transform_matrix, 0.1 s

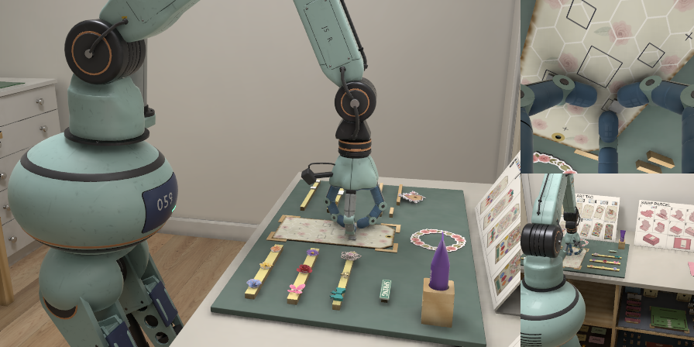R 461 31 14, 0 0 -100, -1 100 0, 20, tips 0 -19 133, 16 9 132, -15 9 133. Base. Camera 588 -985 446, -28 91 -30, 96 28 -2
matrix: -1.000 -0.007 0.002 0.461 -0.007 1.000 -0.001 0.031 -0.002 -0.001 -1.000 0.014; gripper: 0.020; thumb: 0.000 -0.019 0.133; index: 0.016 0.009 0.132; middle: -0.015 0.009 0.133
base: 0.000 0.000 0.000

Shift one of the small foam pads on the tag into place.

matrix: -1.000 -0.007 0.003 0.462 -0.007 1.000 -0.001 0.033 -0.003 -0.001 -1.000 0.014; gripper: 0.021; thumb: 0.000 -0.018 0.133; index: 0.016 0.009 0.133
